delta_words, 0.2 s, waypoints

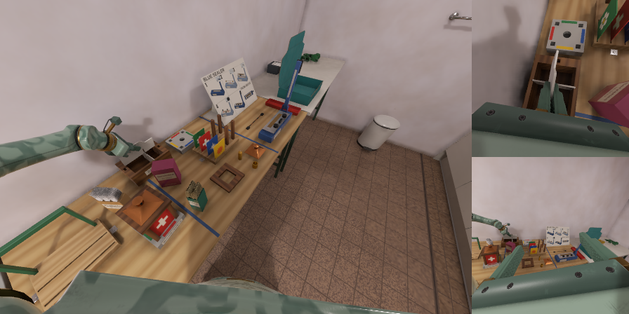R 334 30 80, -53 7 84, 75 -41 51, 110. L -437 493 486, 18 80 58, 80 22 -55, 3. Base. Head 6 49. Camera 629, 0 75 66, 100 0 0

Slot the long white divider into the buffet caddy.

R right 0 L down 5 close 3 B500500500
